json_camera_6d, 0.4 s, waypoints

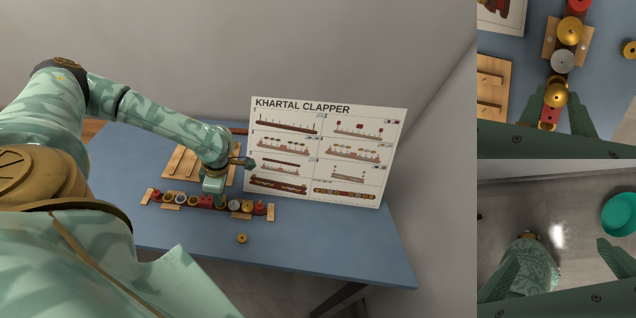R 353 749 160, -1 70 71, 1 71 -70, 110. L -55 108 625, 0 69 72, -15 72 -68, 32. Base. Head 43 46. Camera 1402, 0 -70 -72
{"right": {"position": [0.353, 0.749, 0.160], "rotation": [1.000, -0.003, 0.014, 0.012, 0.712, -0.702], "gripper": 0.110}, "left": {"position": [-0.055, 0.108, 0.625], "rotation": [0.989, 0.106, -0.103, -0.148, 0.716, -0.682], "gripper": 0.032}, "base": [0.000, 0.000, 0.000], "head": [0.752, 0.798]}

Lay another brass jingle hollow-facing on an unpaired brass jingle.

{"right": {"position": [0.353, 0.749, 0.160], "rotation": [1.000, -0.003, 0.014, 0.012, 0.712, -0.703], "gripper": 0.110}, "left": {"position": [-0.055, 0.125, 0.643], "rotation": [0.989, 0.106, -0.103, -0.147, 0.716, -0.682], "gripper": 0.000}, "base": [0.000, 0.000, 0.000], "head": [0.750, 0.798]}
